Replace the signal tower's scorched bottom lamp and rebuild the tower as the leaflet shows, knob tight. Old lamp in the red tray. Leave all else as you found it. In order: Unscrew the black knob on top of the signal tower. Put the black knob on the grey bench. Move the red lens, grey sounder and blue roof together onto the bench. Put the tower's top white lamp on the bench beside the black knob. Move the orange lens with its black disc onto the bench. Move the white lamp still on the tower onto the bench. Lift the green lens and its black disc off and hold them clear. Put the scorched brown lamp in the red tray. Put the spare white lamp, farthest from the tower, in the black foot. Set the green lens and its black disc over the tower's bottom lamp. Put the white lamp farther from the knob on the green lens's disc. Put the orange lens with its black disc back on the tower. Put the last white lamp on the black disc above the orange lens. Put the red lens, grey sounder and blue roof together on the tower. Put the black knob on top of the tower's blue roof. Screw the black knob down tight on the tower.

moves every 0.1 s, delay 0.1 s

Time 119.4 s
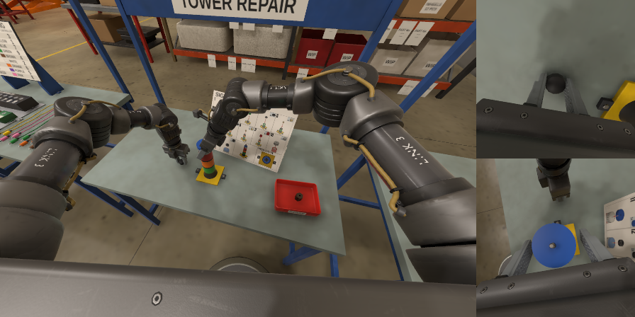C551 R464623358452587512525500597080e553545327 L427667375500600500597500475031e406564327

R521500495e523497502 L503472498
R527499493e527494501 L507464497
R531499491 L511458495500499500500
R533500490 L515455492499499500500
R535499491 L518453492499499500500e500469499
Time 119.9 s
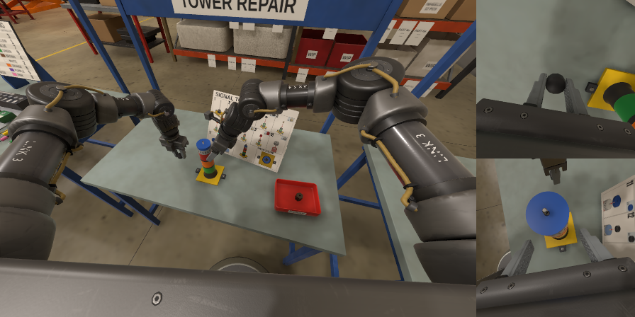C551 R476623355452587513525500597080e566543328 L430651374500600501597500476031e402553327

R538500490 L520453491499498500500e503467499
R538500490 L521453491e503469498
R535500490 L520453491500499500500e507463497
R527500492 L519453491500499500500e509462496
R517500495 L520454491499498500500e513461495
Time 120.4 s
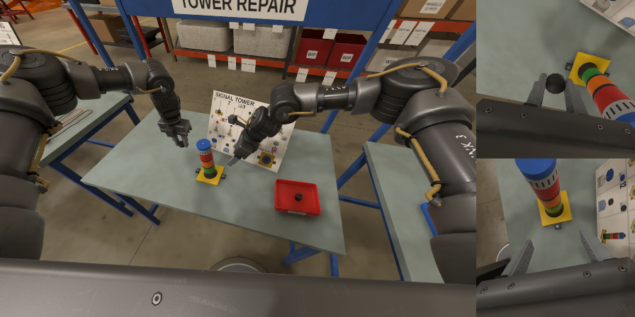C551 R496623350452587513525500597080e586542326 L440625369500600501598500478031e403536325

R508500498 L524457489499498500500e515465495
L528463488499498500500e517469495
L531476486e518475496
R500500500 L530489486500499500500e518486500
L527499488e514498503
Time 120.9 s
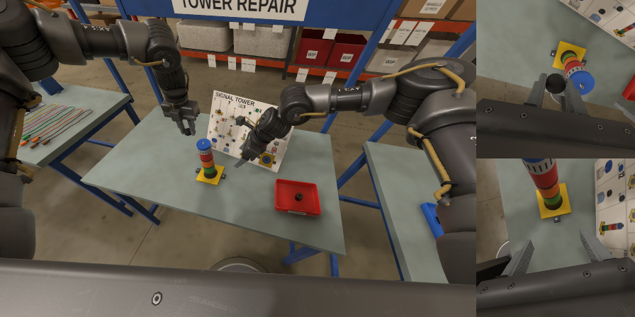C551 R501623349452587513525500597080e591542325 L454605363500600500598500481031e411518323

L521505491e511501503
L516507493e510502503
L513506494e508503503
L508503496e504503502
L503501498
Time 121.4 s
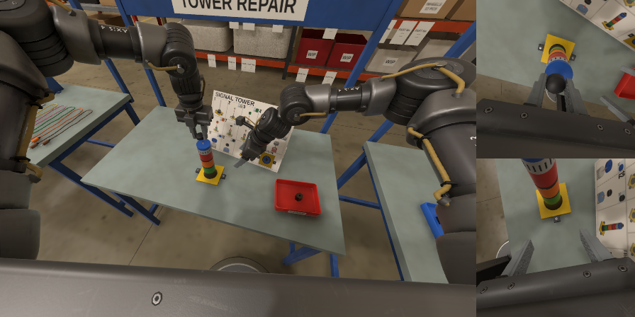C552 R501623349452587512525500597080e591542324 L465606358500600500598500482031e418518324

hold
hold
hold
hold
L501500500500497500500
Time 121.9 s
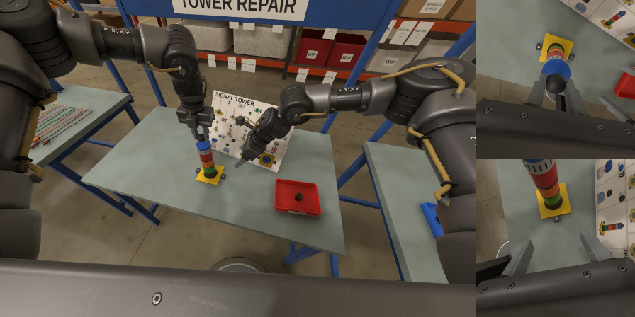C551 R501623349452587512525500597080e591542324 L466607358500600500598500482031e418518325

L500500500500494500500
L500500500500491500500
L500501500500490500500
L500501500500491500500
L500501500500493500500
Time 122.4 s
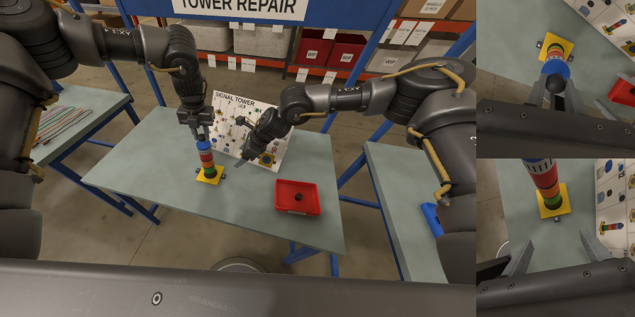C551 R501623349452587512525500597080e591542325 L466607358500600500600500494031e418519325

L500505500500496500500
L500509500
L500510500
L500508500500504500500
L500504500500523500500
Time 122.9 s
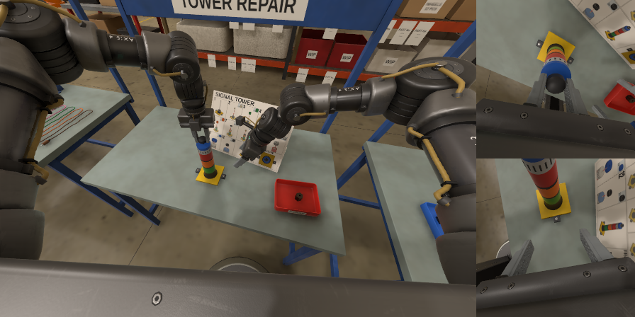C551 R501623349452587512525500597080e591542325 L466610358500600500600500501031e417522326

L500501500500544500500e503492498
L500501500500553500500
L500501500500555500500e504488496
L500501500500555500500
L500501500500556500500
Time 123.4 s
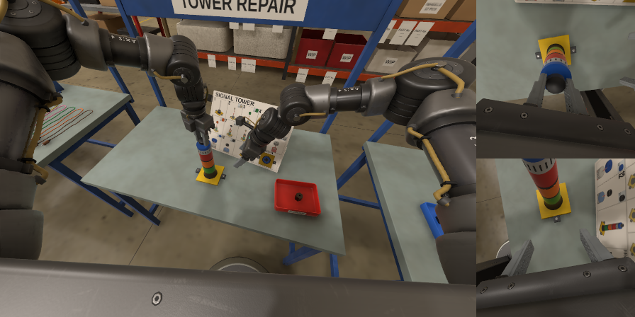C551 R501623349452587512525500597080e591542325 L466611358500600500573500432031e419518325

L500501500500556500500e506490497
L500501500500555500500
L500501500500554500500e501498499
L500501500500555500500
L500501500500556500500e499502501
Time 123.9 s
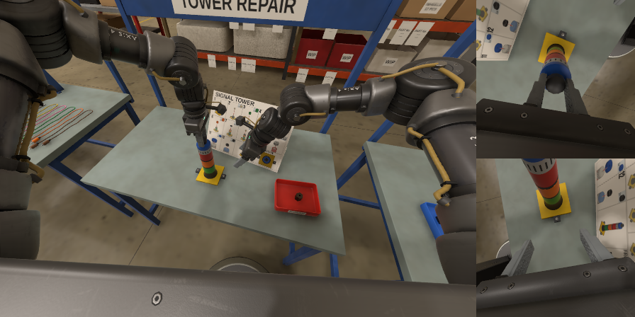C551 R500623349452587513525500597080e591542325 L466611358500600500478500402031e421514324

L500501501500556500500
L500501501500555500500e499502501
L500501501500555500500
L500501501500555500500e500501500
L500501501500555500500
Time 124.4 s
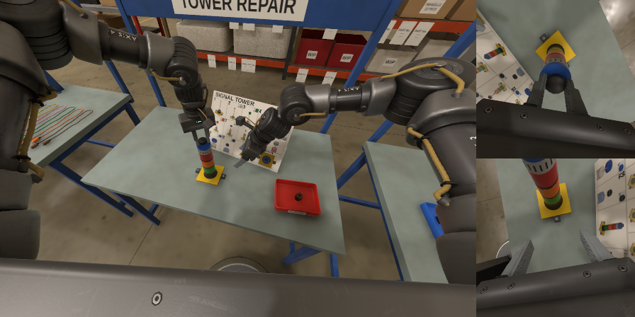C551 R501623349452587513525500597080e591542325 L466611358500600500405500470031e422514324

L500501501500555500500e499502501
L500501501500556500500
L500501501500555500500e499502501
L500501501500555500500
L500500501500556500500e500501500
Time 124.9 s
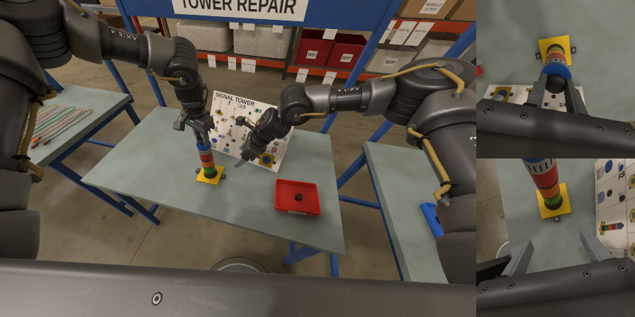C551 R501623349452587513525500597080e591542325 L466612358500600500426500568031e422514324

L500500501500556500500
L501499501500555500500e499501500
L501499500500555500500
L501498500500555500500e501497499
L501498500500555500500e499500500
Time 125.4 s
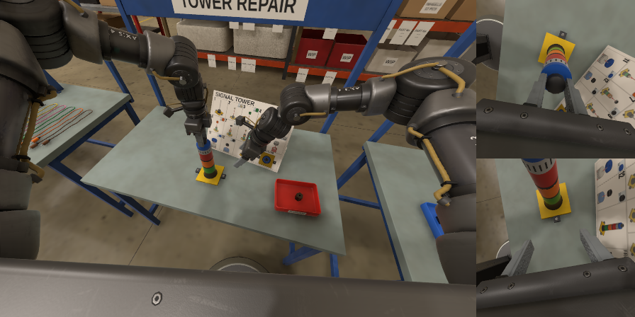C551 R501623349452587512525500597080e591542324 L466611358500600500522500598031e422513324

L501498500500555500500
L500497500500551500500
L500497500500532500500
hold
hold
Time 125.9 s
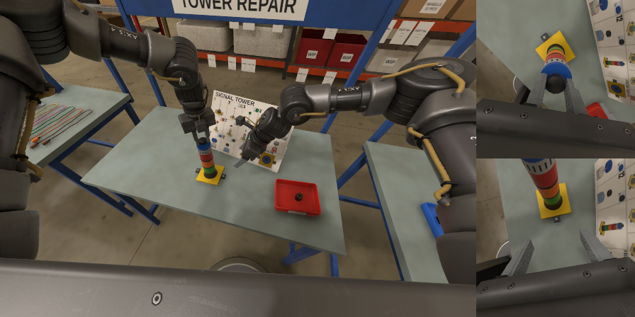C552 R501623349452587512525500597080e591542324 L466611358500600500590500544031e423512323

hold
L500497500500500500510
hold
hold
hold
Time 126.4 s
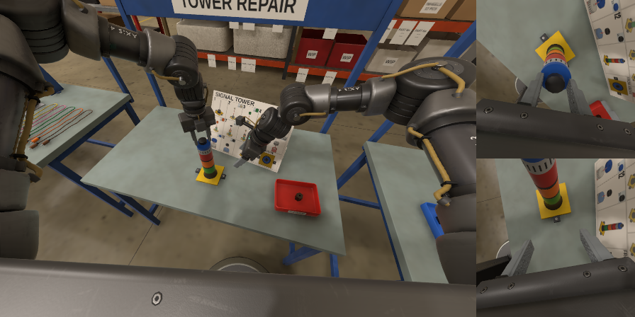C552 R501623349452587512525500597080e591542324 L466611358500600500591500542041e423511323

L500501499500488500500
L500501500500465500500
L500501500500450500500
L500500500500445500500
L500500499500445500500
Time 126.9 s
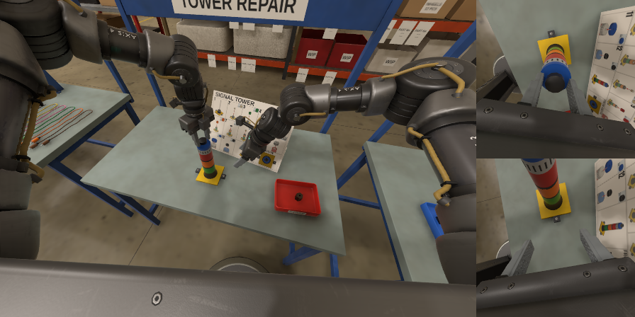C551 R501623349452587512525500597080e591542324 L466611358500600500555500584041e421514324

L500500500500445500500
L500501500500445500500
L500500500500445500500e496508502
L500500500500445500500
L500500500500445500500
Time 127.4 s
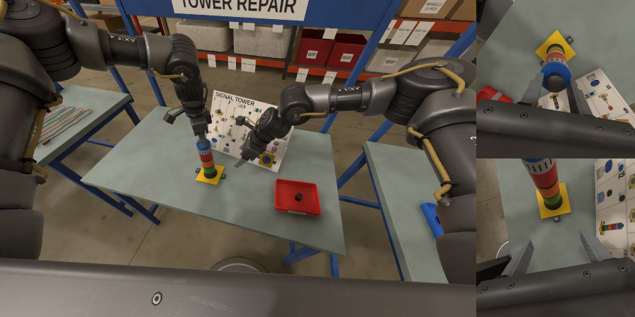C551 R501623349452587512525500597080e591542324 L466611358500600500455500590041e418520325

L500500499500445500500e499502501
L500500499500445501500
L501500500500445501500e501499500
L500501500500444500500e501497499
L500499500500445500500
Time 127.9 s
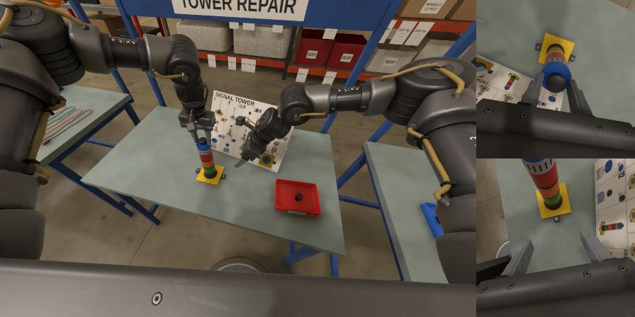C551 R501623349452587512525500597080e591542325 L466611358500600500400500507041e418522326

L500500499500445500500e500500500
L500500500500444500500
L500500500500445500500e500500500
L500500500500445500500e501497499
L500500500500445501500
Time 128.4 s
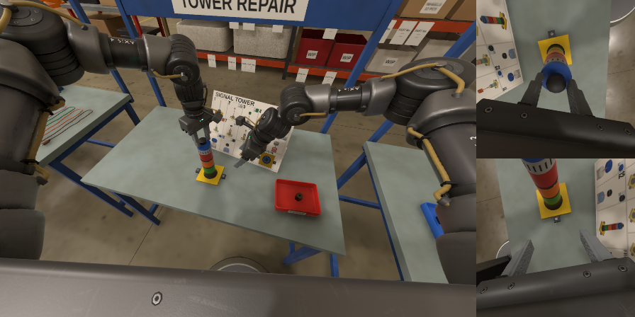C551 R501623349452587512525500597080e591542324 L466611358500600500444500417041e417522326

L500500499500445500500e501499500
L500500500500445500500
L500499500500445500500e501499500
L500501499500445500500e502499500
L500500499500445500500e501499500
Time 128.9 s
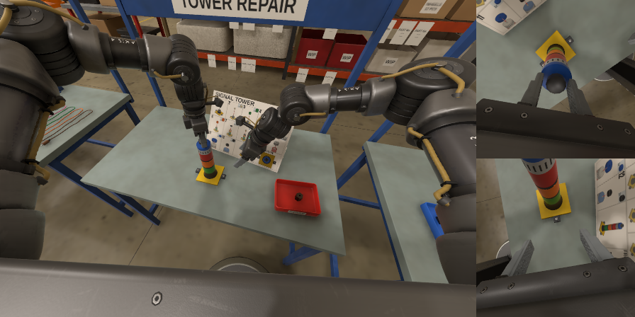C551 R501623349452587512525500597080e591542324 L466611358500600500544500410041e418522326

L500500500500445500500e500500500
L500500500500445500500
L500500500500444500500e497508502
L499500500500457500500
L500500500500480500500
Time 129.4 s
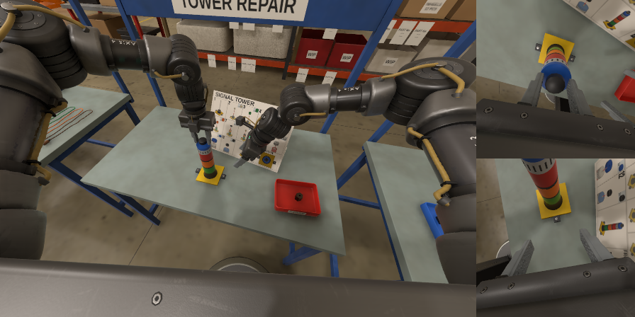C551 R501623349452587512525500597080e591542325 L466611358500600500599500483041e417524327

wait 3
L500500500500500500460
hold
hold
L500500499
hold
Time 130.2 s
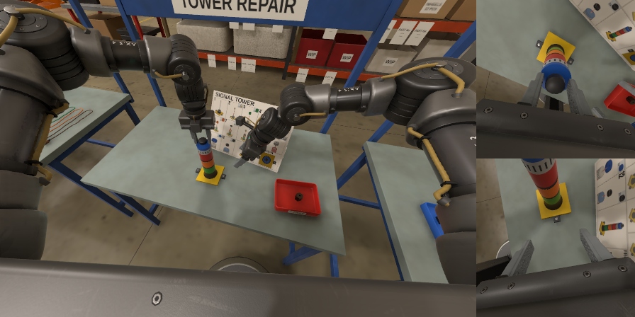C551 R501623349452587512525500597080e591542324 L466611358500600500600500501041e417525327

hold
hold
hold
hold
hold
L500500500500513500500
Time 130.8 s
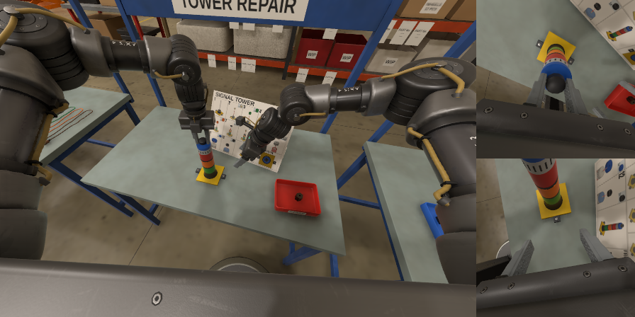C551 R501623349452587512525500597080e591542325 L466611358500600500600500501031e417525327

L500500500500535500500e502492498
L500500500500550500500
L500500500500555500500
L500500500500555500500e504490497
L500500500500555500500
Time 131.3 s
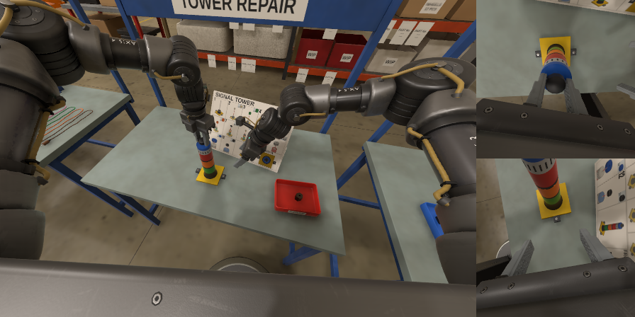C551 R501623349452587512525500597080e591542325 L466612358500600500580500440031e418522326

L500500500500555500500e506488496
L500500500499555500500
L500500500500556500500
L500500500500556500500e507489497
L500500500500555500500e504494499
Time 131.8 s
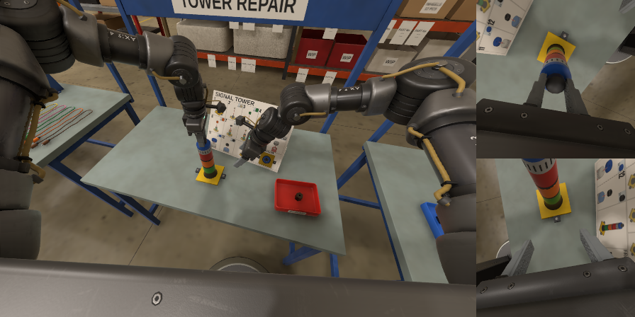C551 R501623349452587512525500597080e591542325 L466611358500600500488500401031e420516324

L500500500500555500500
L500500500500555500500e500501500
L500500501500555500500
L500500501500555500500e499503501
L500500501500555500500
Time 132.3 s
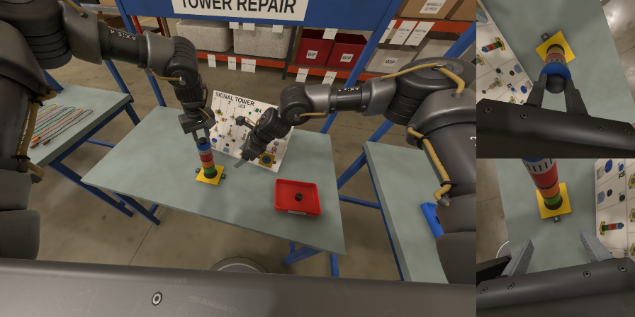C551 R501623349452587512525500597080e591542325 L466611358500600500408500461031e422513324

L500500501500555500500e501499500
L500500501500554500500e500500500
L500500501500555500500e499501500
L500500501500555500500e499501500
L500500501500555500500e499500500
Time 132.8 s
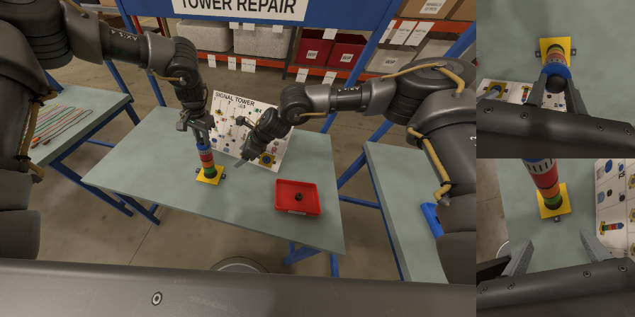C551 R501623349452587512525500597080e591542325 L466611358500600500420500560031e422514324

L500500501500555500500e499500500
L500500501500555500500
L500500500500556500500e499500500
L500500500500556500500
L500500500500556499500e499501500
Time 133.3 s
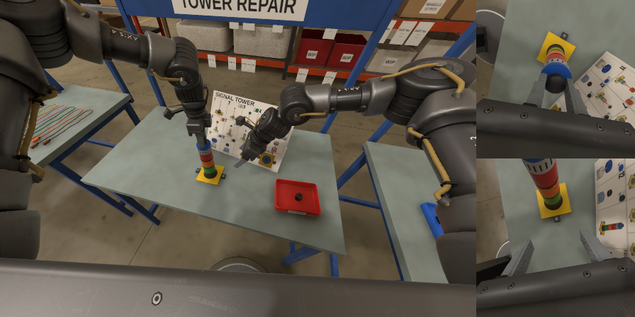C551 R501623349452587513525500597080e591542325 L466612358500600500500500600031e422514324

L500500500500555500500
L500500500500554500500
L500500500500542500500
L500500500500521500500
hold
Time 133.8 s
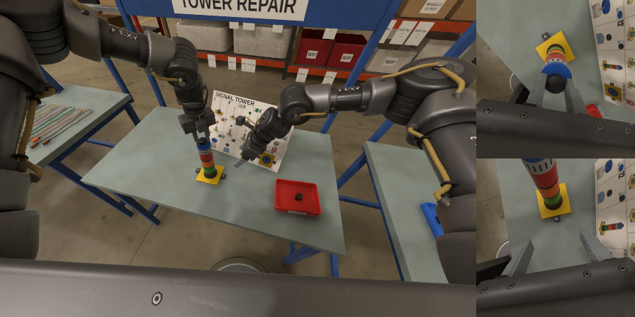C551 R501623349452587512525500597080e591542325 L466612358500600500588500547031e423512323

hold
L500500500500500500510
L500500500500500500509
hold
hold
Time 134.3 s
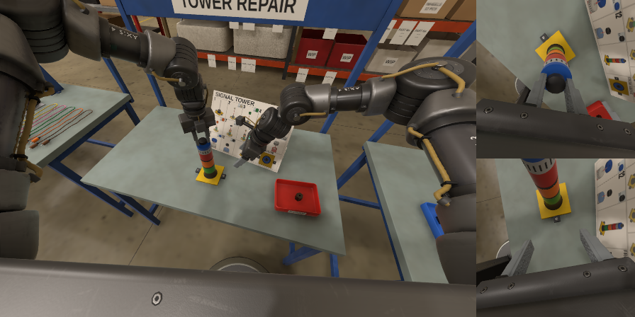C551 R501623349452587512525500597080e591542325 L466612358500600500591500542031e423511323

L500499500500496500500
L500499500500477500500
L500500500500456500500
L500501500500447500500
L500500500500445500500
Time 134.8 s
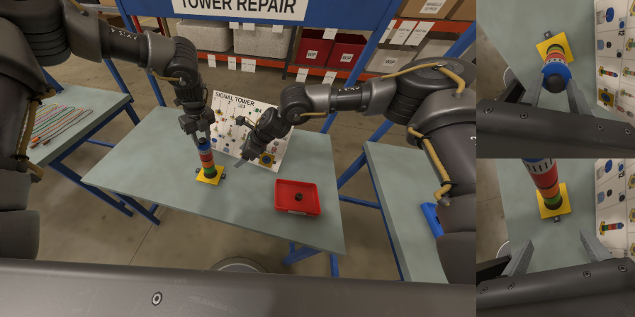C551 R501623349452587512525500597080e591542325 L466611358500600500571500570040e422513324

L500500500500445500500
L500500500500444500500
L500500499500445500500
L500500499500445500500
L500500500500445500500
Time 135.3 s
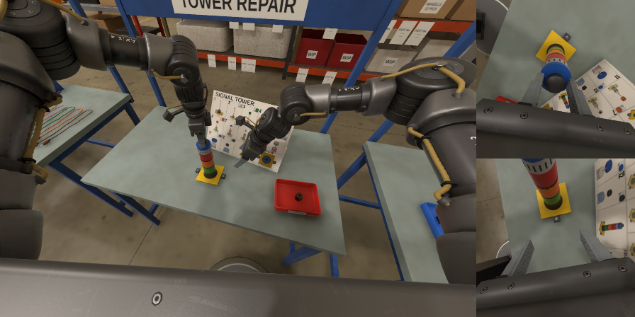C551 R501623349452587512525500597080e591542325 L466611358500600500475500597040e418520326

L500500500500445500500e499503501
L500500500500445501500e503498500
L501499500500445501500
L501500500500445500500e500500500
L500500500500445500500e500497499
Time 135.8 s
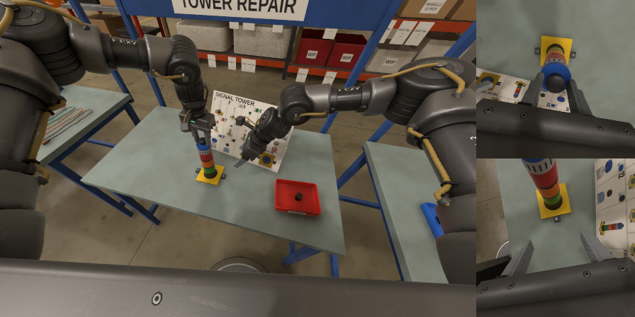C551 R501623349452587512525500597080e591542325 L466611358500600500404500527040e418523327

L499500499500445500500
L500500499500444500500e500499500
L500500500500445500500
L500499500500445501500e502497499
L500500500500445501500
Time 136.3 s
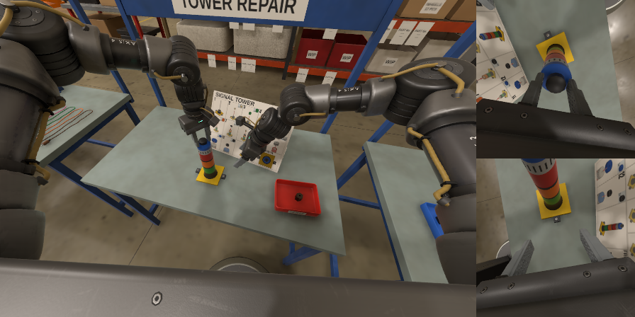C551 R501623349452587512525500597080e591542325 L466612358500600500428500430040e417523326

L501499500500445500500e501499500
L500500500500445500500e500497499
L499500500500445500500
L500500499500446500500e499500500
L500500500500445500500e500499500
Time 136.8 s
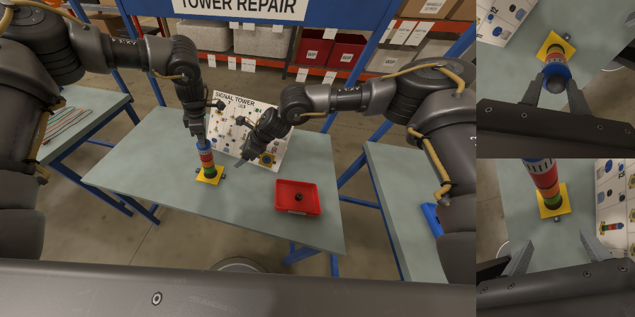C551 R501623349452587512525500597080e591542325 L466611358500600500524500403040e417523326

L500500500500445500500e501499500
L500500500500445500500e500498499
L500499499500445500500
L500500499500448500500
L499500500500468500500
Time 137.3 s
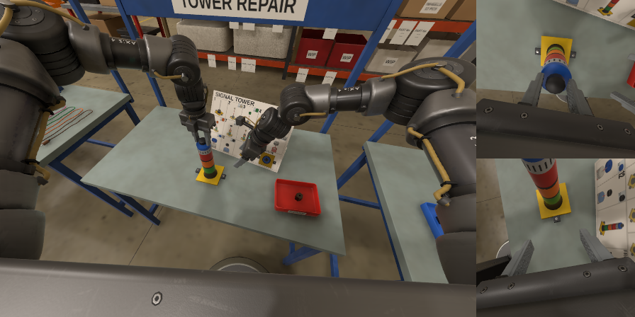C551 R501623349452587512525500597080e591542325 L466611358500600500596500472040e417523326

L500500500500489500500
hold
L500500500500500500500
L500500500500500500460
hold
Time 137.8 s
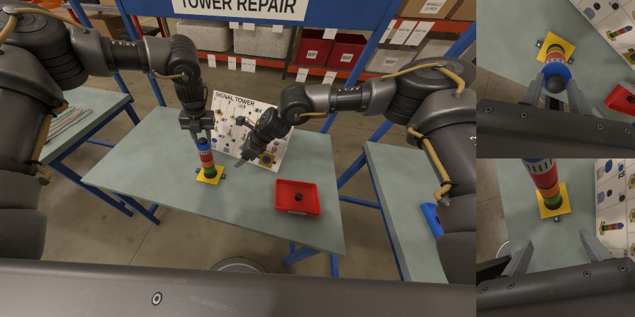C551 R501623349452587512525500597080e591542325 L466611358500600500600500501040e417525327

hold
hold
L500500500500504500500
L500500500500523500500e502493498
L500500500500544500500
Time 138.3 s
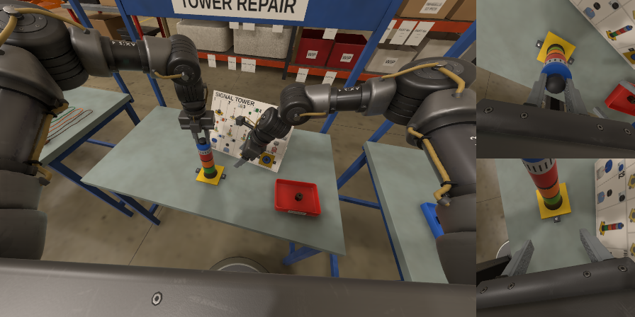C551 R501623349452587512525500597080e591542325 L466612358500600500600500500031e417525327

L500500500500553500500
L500500500500555500500e503489497
L500500500500555500500
L500500500500555500500
L500500500500556500500e505490497
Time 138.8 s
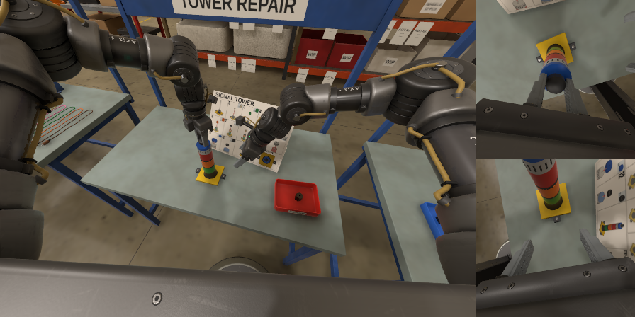C551 R501623349452587513525500597080e591542325 L466612358500600500558500418031e419519326

L500500500500556500500
L500500500500554500500e507488496
L500500500500555500500e504493498
L500500500500555500500
L500500501500555500500e502498499
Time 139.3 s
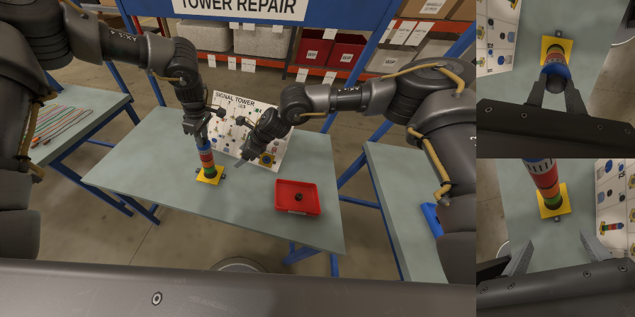C551 R501623349452587512525500597080e591542325 L466612358500600500458500409031e421515324

L500500501500556500500e500501500
L500500501500555500500
L500500501500555500500e500501501
L500500501500554500500
L500500501500555500500e499502501
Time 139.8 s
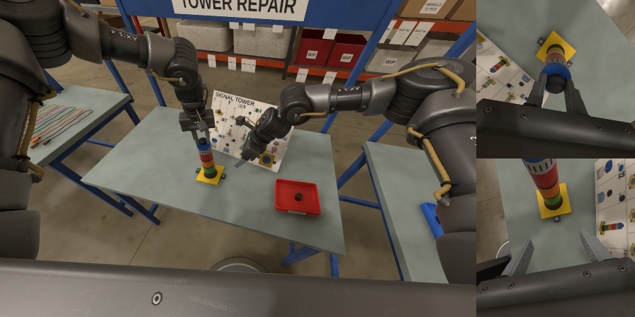C551 R501623349452587513525500597080e591542325 L466612358500600500400500491031e422514324

L500500501500555500500
L500500501500555500500e500501500
L500500501500556500500
L501500501500555500500e499501500
L501500501500555500500
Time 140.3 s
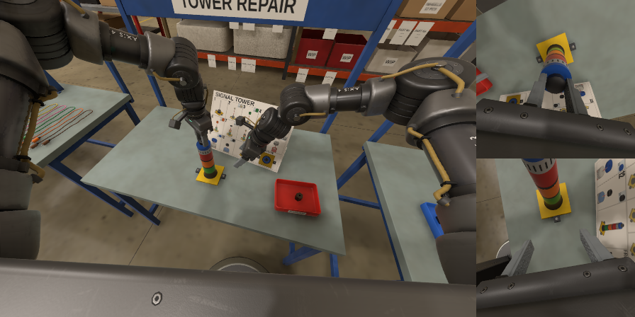C551 R501623349452587512525500597080e591542325 L466612358500600500442500582031e422514324

L501500501500556500500e498502501
L501500501500555499500
L501500500500556499500e499500500
L501500500500555500500e500501500
L501500500500556500500
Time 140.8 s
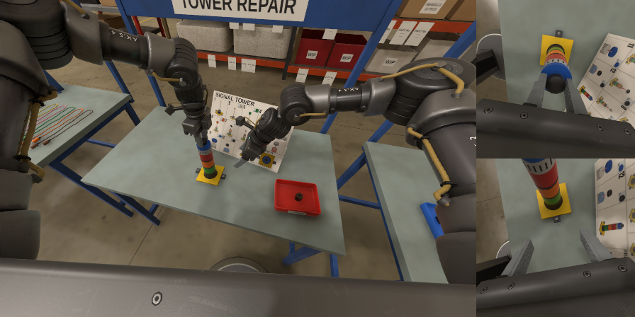C551 R501623349452587513525500597080e591542325 L466612358500600500531500595031e422514324

L501500500500551500500
L501500500500532500500
hold
hold
hold
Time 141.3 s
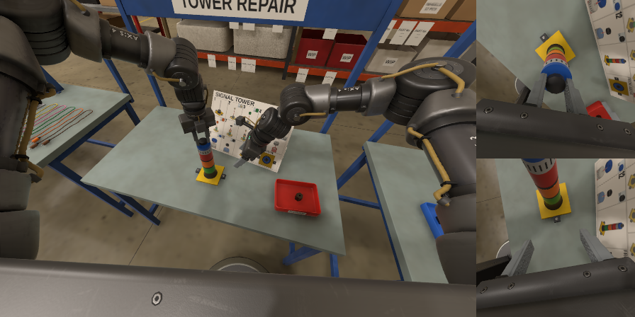C551 R501623349452587512525500597080e591542325 L466612358500600500590500543031e423512323

L500500500500500500510
hold
hold
hold
L500500500500487500500
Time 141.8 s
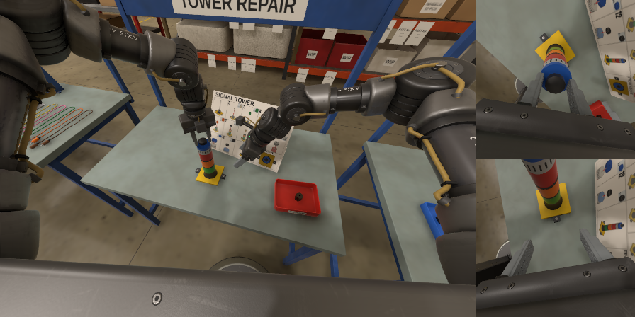C551 R501623349452587512525500597080e591542325 L466612358500600500591500542041e423512323

L500500500500465500500
L500500500500450500500
L499500499500445500500
L499500499500445500500e495507502
L500500500500446500500
